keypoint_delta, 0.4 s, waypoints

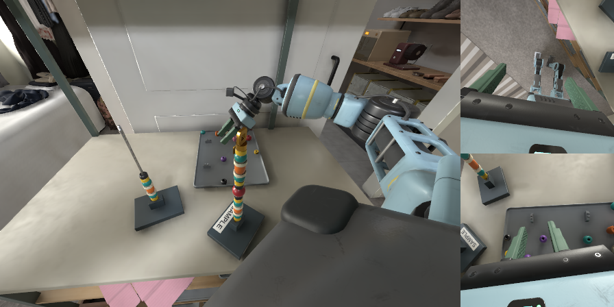R -26 341 494, -66 73 -18, -26 0 97, 40. L -267 176 -62, 0 100 0, 73 0 68, 110. Base. Head -43 40. Camera 463, 0 65 76, 100 0 0

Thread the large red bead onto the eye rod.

R600529613488501524505501527 L500500500 B500500500 E501500
